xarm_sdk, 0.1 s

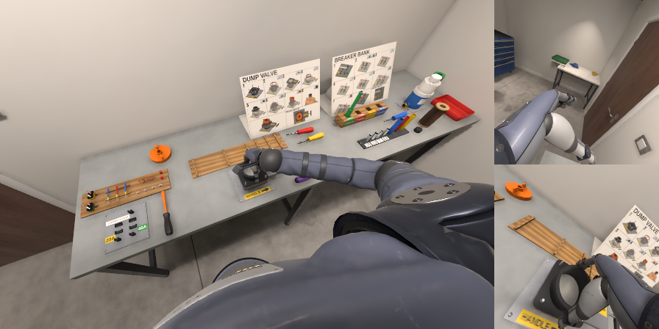R 476 -196 965, 0 2 -100, 100 -5 0, 96, tips 15 -11 123, 24 104 125, 6 105 125, -10 40 64, -21 39 58. L 398 404 1463, 74 40 -54, 48 -88 0, 96, tips 15 12 123, 21 -106 124, 4 -106 125, -13 -107 122, -28 -104 102. Base. Head -22 57. Camera 115 -26 1615, 50 -21 -84, -38 -92 0
right.set_servo_cartesian([476.4, -196.1, 964.6, -179.9, -1.2, 87.1])
right.set_gripper_position(850)
right.move_thumb(14.8, -11.3, 123.1)
right.move_index(24.0, 103.9, 125.0)
right.move_middle(6.3, 105.5, 125.3)
right.move_ring(-9.8, 40.0, 63.8)
right.move_little(-21.0, 38.8, 57.6)
left.set_servo_cartesian([398.1, 403.9, 1463.0, -179.9, -57.3, 28.6])
left.set_gripper_position(850)
left.move_thumb(15.1, 12.0, 123.1)
left.move_index(21.1, -105.7, 124.2)
left.move_middle(4.0, -106.2, 125.3)
left.move_ring(-12.5, -106.9, 121.5)
left.move_little(-28.1, -104.4, 102.2)
base.move(0.0, 0.0, 0.0)
head.move(-22.3, 57.3)

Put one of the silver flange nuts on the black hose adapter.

right.set_servo_cartesian([476.3, -196.1, 964.5, -179.9, -1.2, 87.1])
right.move_thumb(14.9, -11.6, 122.9)
right.move_index(24.0, 104.7, 125.0)
right.move_middle(6.2, 106.0, 125.2)
right.move_ring(-9.8, 39.9, 65.8)
right.move_little(-21.1, 38.8, 59.0)
left.set_servo_cartesian([398.1, 403.8, 1463.1, -179.9, -57.3, 28.6])
head.move(-22.2, 57.2)
